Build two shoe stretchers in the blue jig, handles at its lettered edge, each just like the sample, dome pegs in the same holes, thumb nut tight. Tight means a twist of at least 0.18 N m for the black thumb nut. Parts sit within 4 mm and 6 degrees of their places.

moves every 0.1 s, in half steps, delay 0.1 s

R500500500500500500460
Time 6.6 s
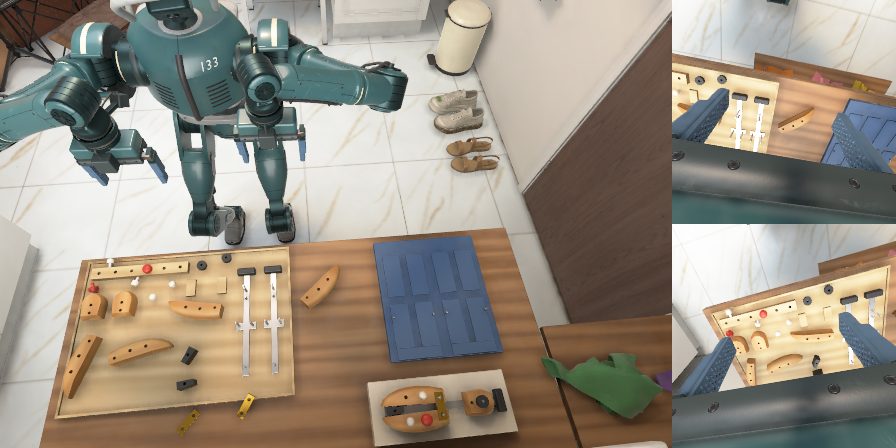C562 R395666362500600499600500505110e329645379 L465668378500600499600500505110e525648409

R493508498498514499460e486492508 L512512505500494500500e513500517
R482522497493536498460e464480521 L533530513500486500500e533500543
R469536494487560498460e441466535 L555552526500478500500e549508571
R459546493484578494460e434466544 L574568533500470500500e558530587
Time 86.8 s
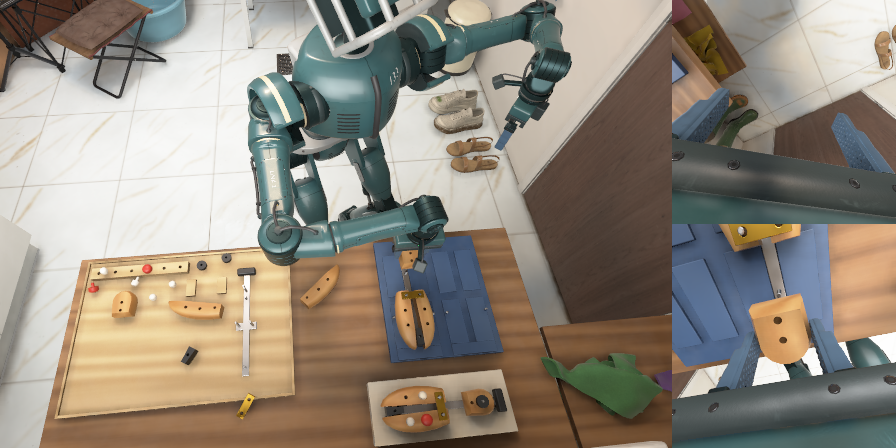C562 R546722345499600502400500491053e472672331 L614695419500600500560500580110e634663488

R501510498
R501516498498502501500
R500518500
R501520502500500500500
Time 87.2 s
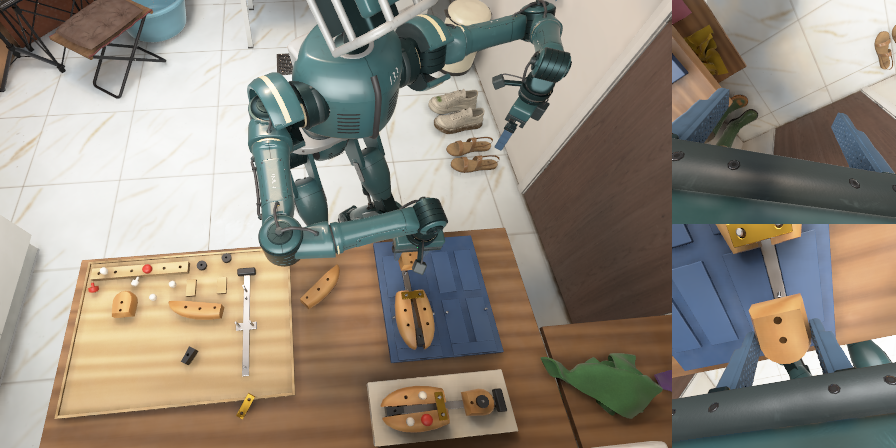C562 R546725344499600501400499492053e472673331 L614695419500600500560500580110e634663488

R501528502
R500534500
R500538500
R500540500
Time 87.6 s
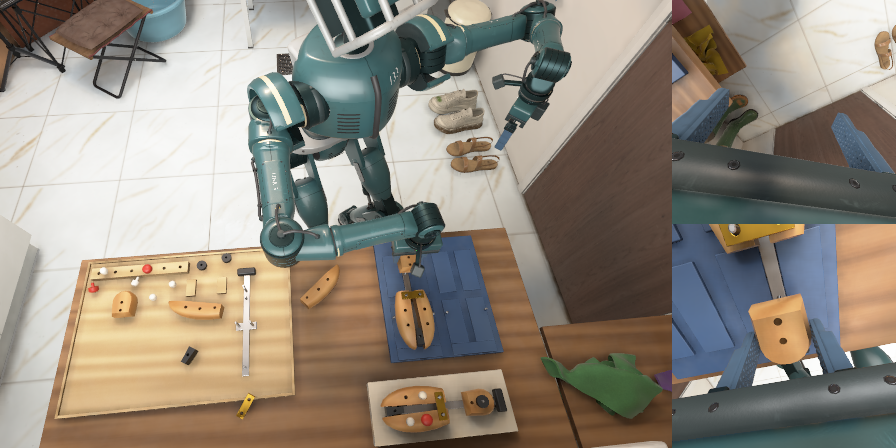C562 R546731345499600501400499492053e472676331 L614694419500600500560500580110e634663488

R500538500
R500530500
R500516500
hold
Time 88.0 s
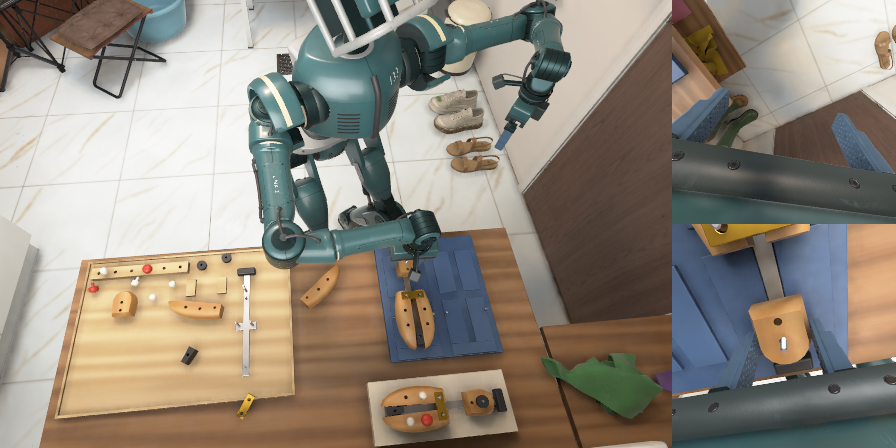C562 R546737344499600501400499491053e472679331 L614694419500600500560500580110e634662488

R498504501
hold
R498504501500500500515
R498504501500500500511
R500504500
hold
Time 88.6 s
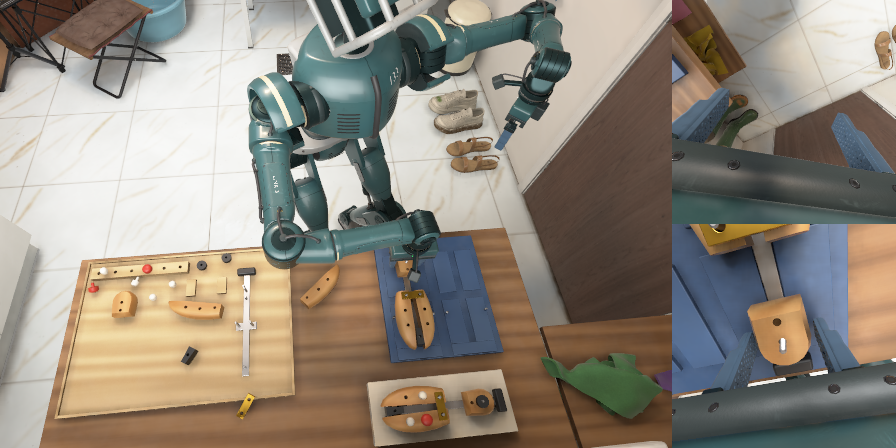C562 R546738345499600501400499491064e472679331 L614695419500600500560500580110e634663488

R500488500
R500460500
R491430496
R464414490500502500500e462452492
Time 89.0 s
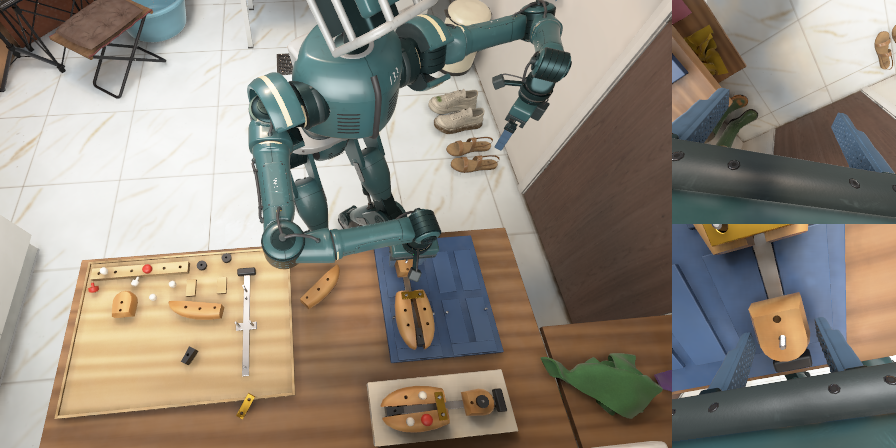C562 R546733344499600501400500491064e471676331 L614695419500600500560500580110e634663488

R430424482500504500474
R401456474500506500500
R382488471501508502500
R373500472501508502500
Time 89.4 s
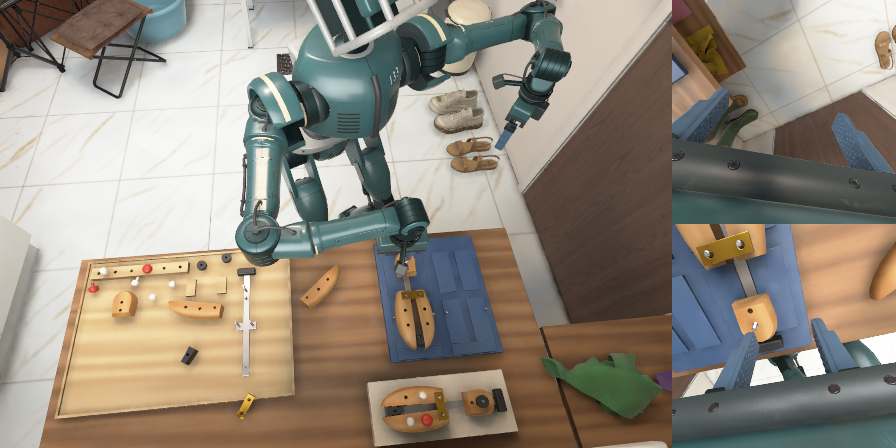C562 R530720340500600501400500495048e452670330 L614695419500600500560500580110e634662489

R374500474500508500500
R373500478500508500500
R372500480501508502500
R371500485501508502500
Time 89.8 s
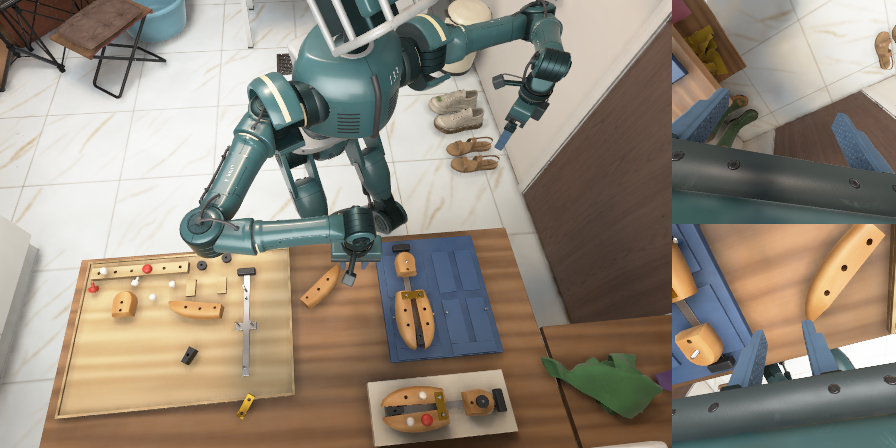C562 R503720335500600501400500501038e425670339 L614695419500600500560500580110e634662489

R372500489501508502500
R372500495500508500500
R371500501498508501500
R371500506498508501500
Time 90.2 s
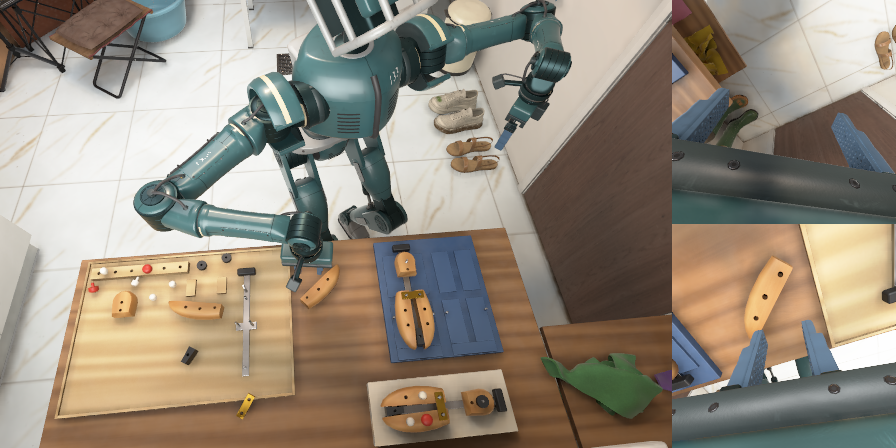C562 R477720333500600501400500507038e402669357 L614695419500600500560500580110e634662489

R372500510501508502500
R371500516501508502500e435490621
R373500520501506502500e448496623
R374498524500508500500e461498626
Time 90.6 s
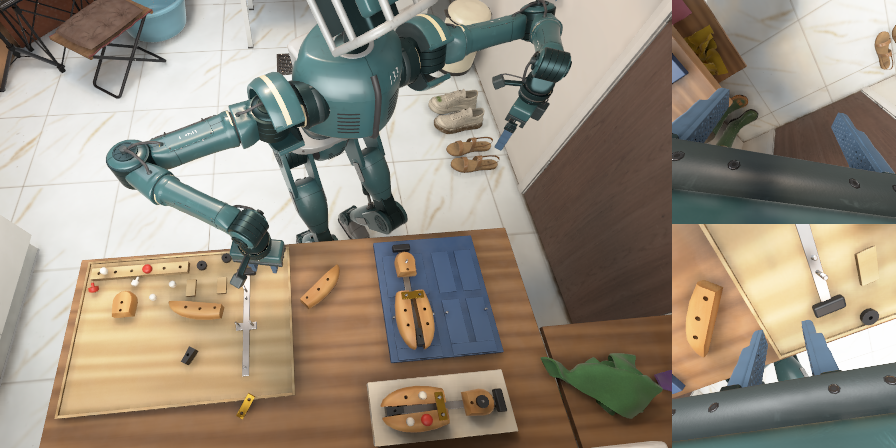C562 R450720336500600500401500512038e387667383 L614695419500600500560500580110e634662488

R374498526500508500500e471496625
R375502529498508501500
R382516530499508502500
R394546528501506502500
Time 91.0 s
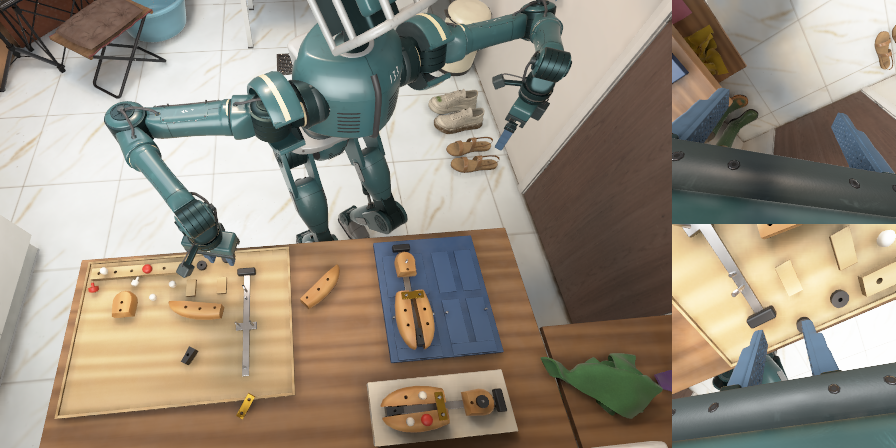C562 R424721341501600500402501518038e383665407 L614694419500600500560500580110e634662489

R419566521501504502500e503500553
R454572513e501508525
R483558505
R498530499
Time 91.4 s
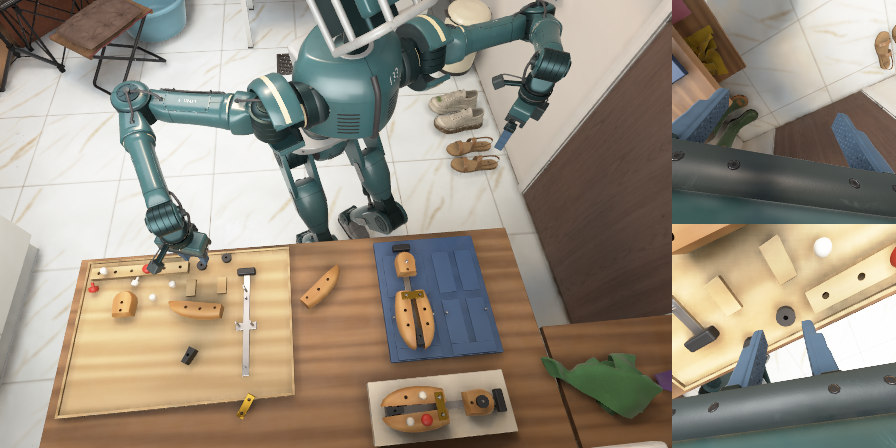C562 R409734345500600500402500520038e384666414 L614694419500600500560500580110e634662489

R500510500
hold
hold
hold
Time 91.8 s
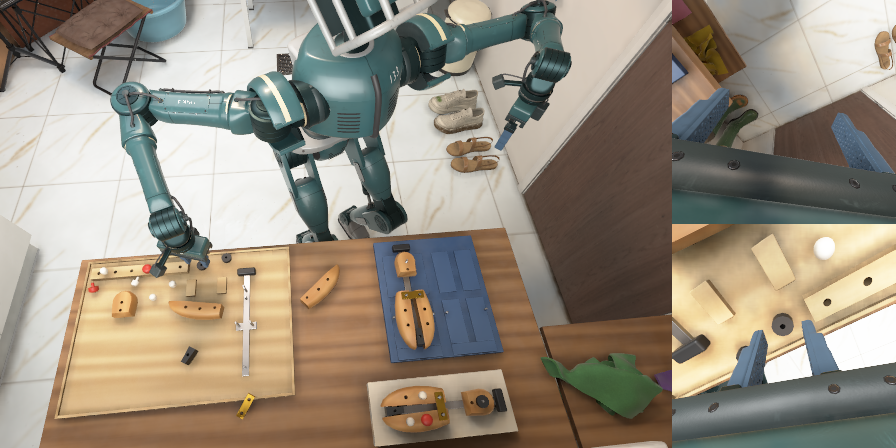C562 R409736345500600500402500520038e384666414 L614695419500600500560500580110e634662489

R502516501
R504530501
R502536499
R500530500
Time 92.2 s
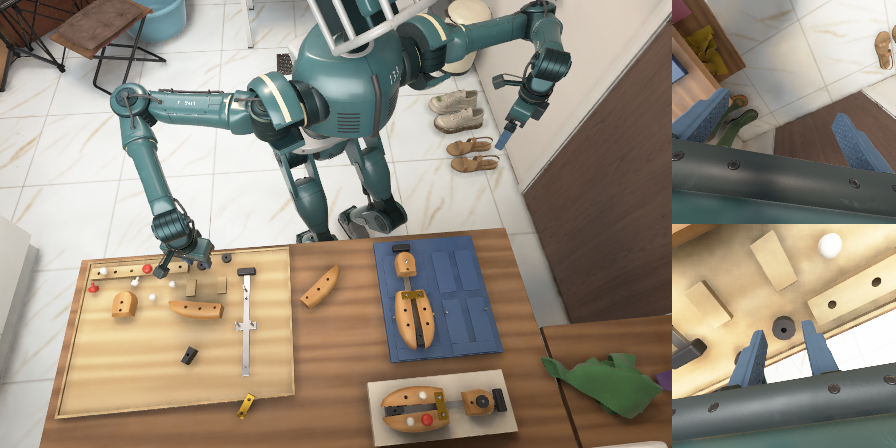C562 R410741345500600500402500520038e384666412 L614695419500600500560500580110e634662489

R500520500
R502510499
hold
R500500500
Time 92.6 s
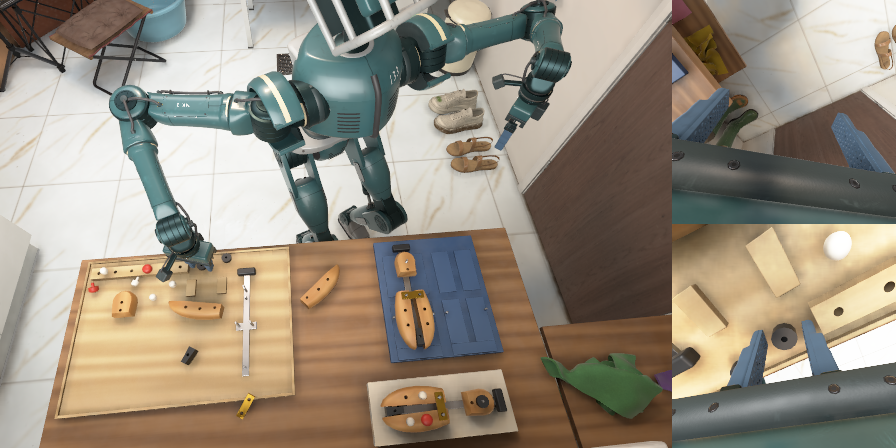C562 R410744345500600500402500520038e383666411 L614695419500600500560500580110e634662489

R500500500500502500462
hold
hold
hold
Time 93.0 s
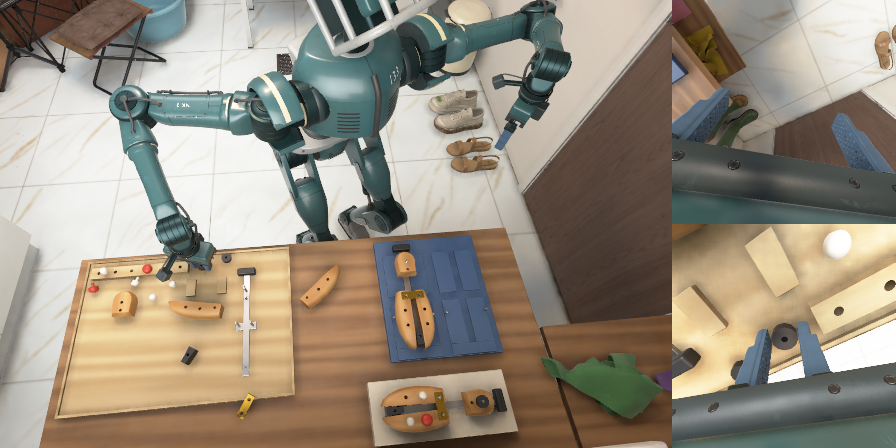C562 R410744345500600500402500521024e383666411 L614695419500600500560500580110e634662489

hold
hold
R500494500
R500468500e501506512
R500442500
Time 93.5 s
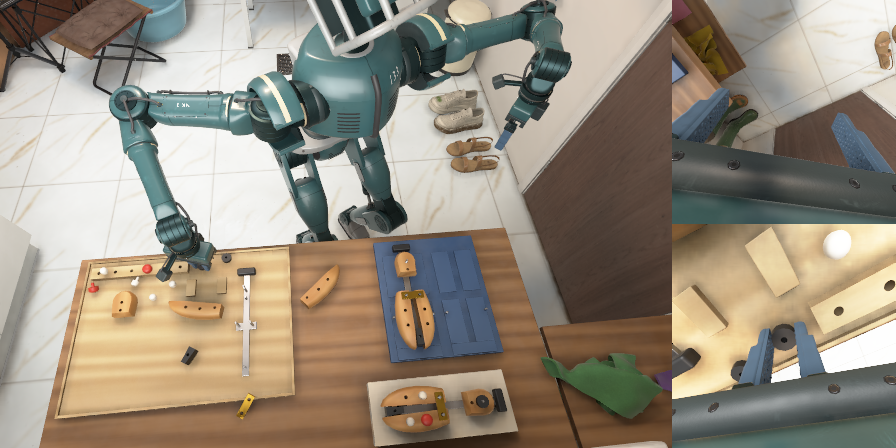C562 R410743345500600500402500521023e384666412 L614695419500600500560500580110e634662489

R500430500
R500434500
R500460500
R500486500
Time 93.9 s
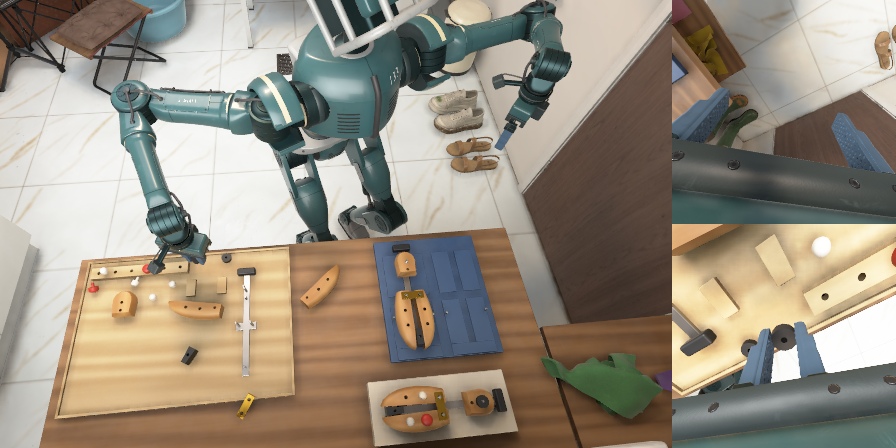C562 R410729345500600500402500521023e384665415 L614694419500600500560500580110e634662488

hold
hold
R510470497500490500500
R525444493499474498500e499502490
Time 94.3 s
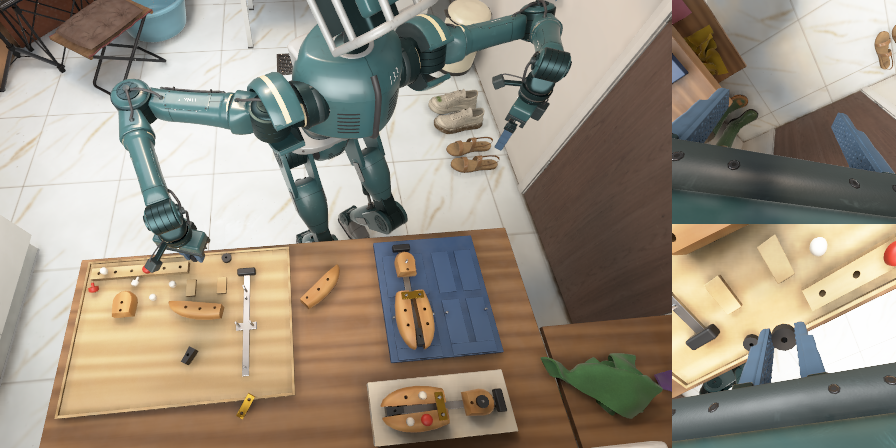C562 R410727345500600500402500519023e384665415 L614694419500600500560500580110e634662488

R554450485500446500500e496506466
R581474477500420500500e497504438
R594490473502406499500e500502419
R597498474502404499500e504508412
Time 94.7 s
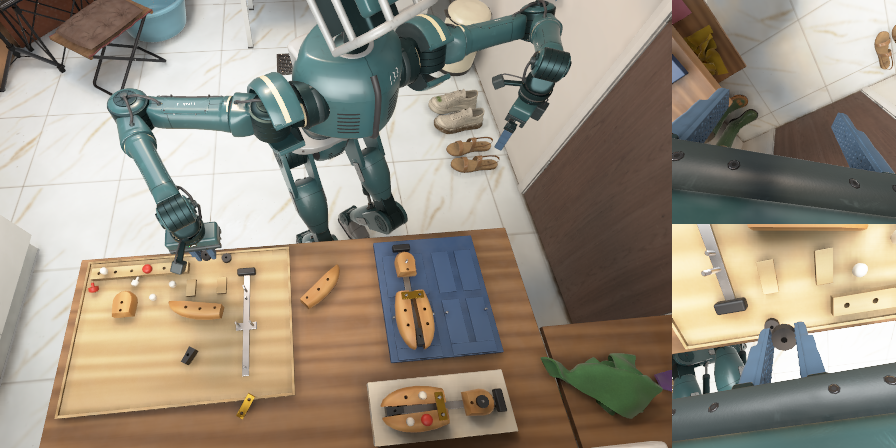C562 R425720341499600500405500468023e384665403 L614695419500600500560500580110e634663488

R597500474499404498500
R595500477499404498500
R596502481501404498500
R597502483499404498500
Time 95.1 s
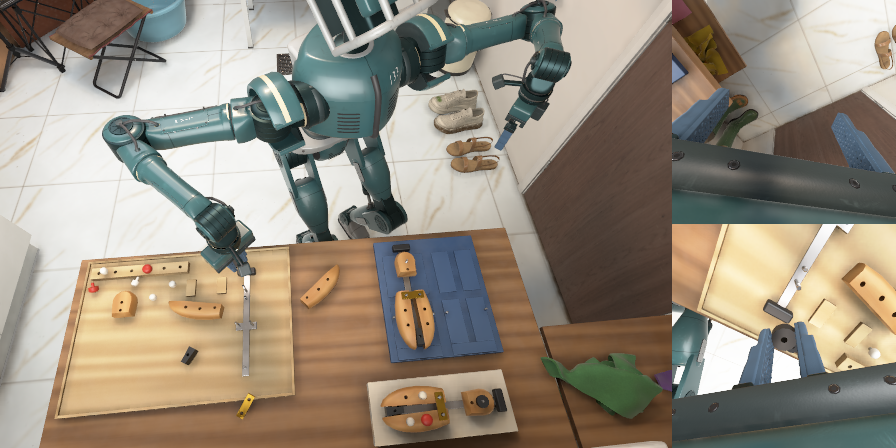C562 R445720336500600500448500415023e387666384 L614695419500600500560500580110e634662489

R595500483499404498500
R594500488499404498500
R595500490500404500500
R595500491500404500500
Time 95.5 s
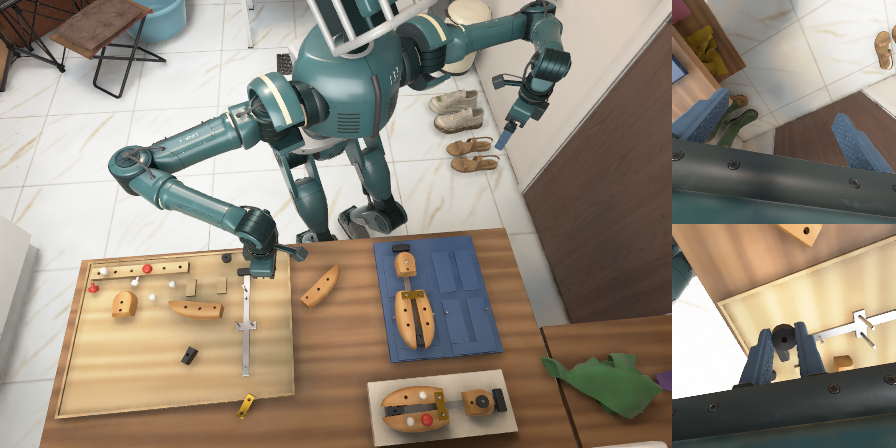C562 R465720333500600500515500401023e396668364 L614695419500600500560500580110e634662489

R596500493501404498500
R596500495501404498500e569504422
R596500502499404498500e575500429
R595500504499404498500e581502435
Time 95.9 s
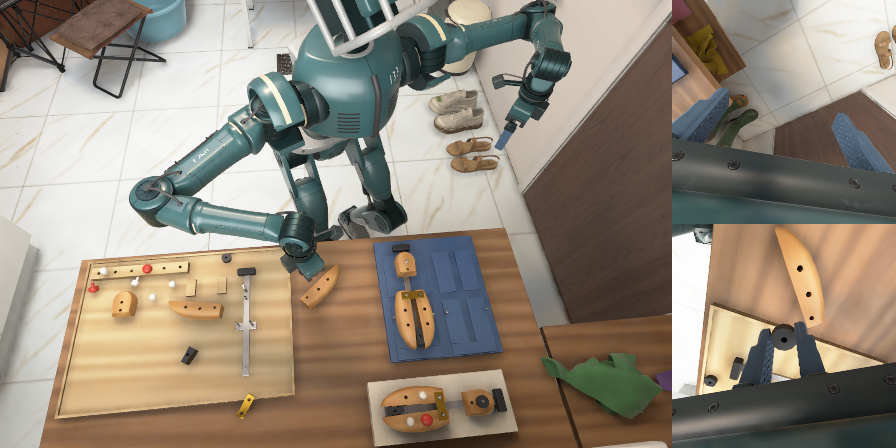C562 R485719333500600500575500434023e412669348 L614694419500600500560500580110e634662489

R595502506499404498500e583504441
R596500508499404498500e589504448
R595500512499404498500e591500453
R596500514499404498500
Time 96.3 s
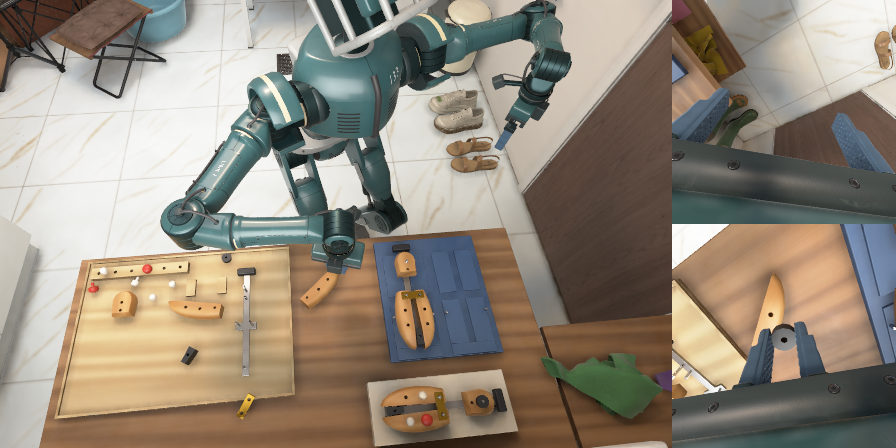C562 R505719335500600500600500497023e430670336 L614694419500600500560500580110e634662489

R596500514499404498500
R596498516499404498500
R595500521500404500500
R596500523500404500500
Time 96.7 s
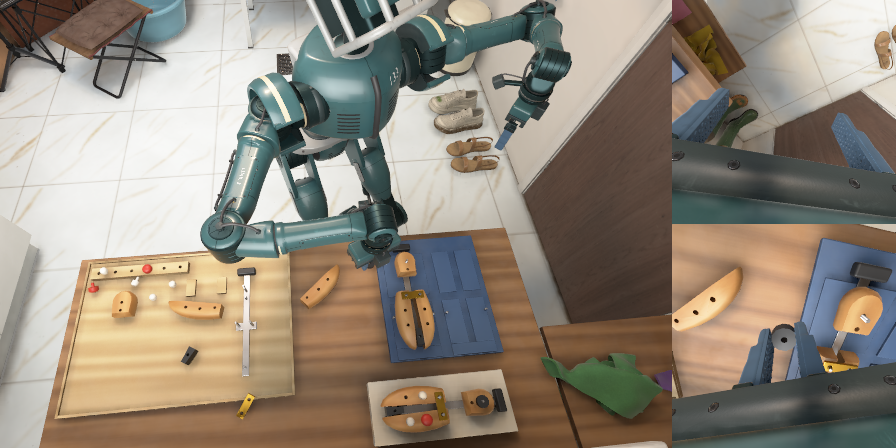C562 R525719338499600500579501562023e451670330 L614694419500600500560500580110e634663488

R596500523501404498500
R591506522501408498500
R570522518499428498500
R543538513499454498500
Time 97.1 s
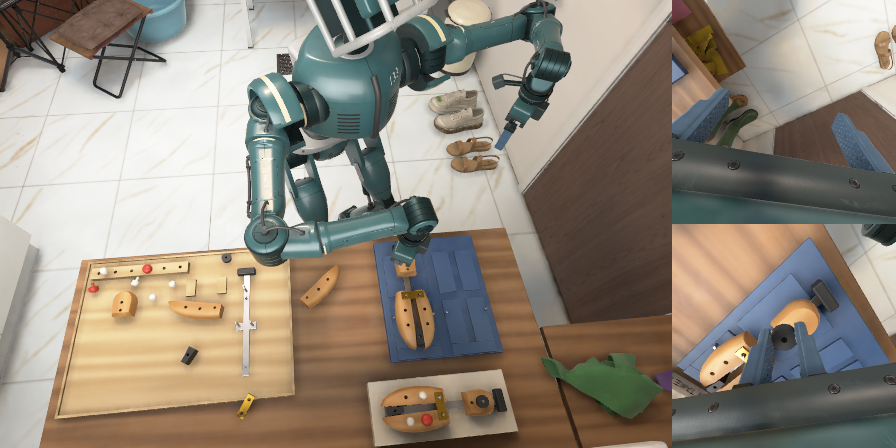C562 R543721343499600500527500596023e469671330 L614695419500600500560500580110e634663488

R520530505499478498500
hold
R500502500
hold
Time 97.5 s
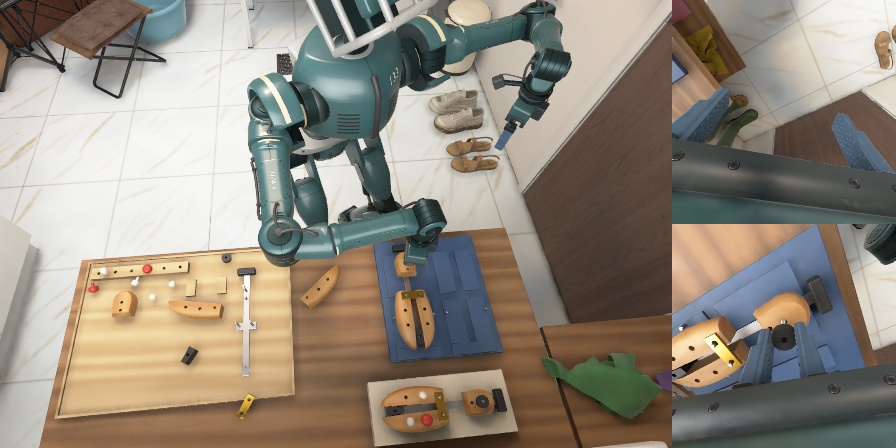C562 R546725344500600500518500598023e472673331 L614695419500600500560500580110e634663488

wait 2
R498504499
R498512499498500501500
R500516500
R504516499
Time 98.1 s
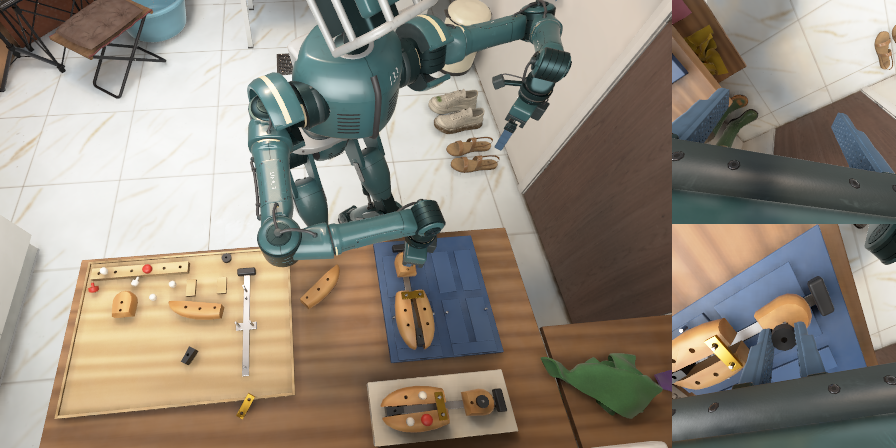C562 R545727343500600499518501598023e471674331 L614695419500600500560500580110e634663488

R502520499
R500524500
R498516501
hold
